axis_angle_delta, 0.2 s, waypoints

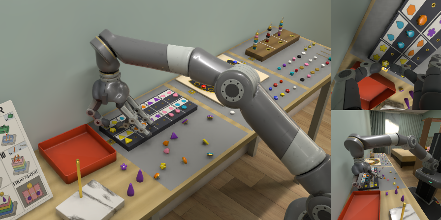R 746 -105 38, -6 5 -100, -98 -18 5, 20, tips 0 -23 158, 30 120 161, 0 20 161, -30 121 160. Base. Camera 217 899 939, 27 -76 -59, -93 -37 5

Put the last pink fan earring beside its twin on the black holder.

position: -1.1 0.1 2.4; rotation: -0.81 -0.03 -0.59 2.5; gripper: 2.0; thumb: 0.0 -0.1 0.0; index: 0.0 0.5 -0.4; middle: 0.0 -0.1 0.0; ring: 0.0 0.5 -0.4
base: 0.0 0.0 0.0
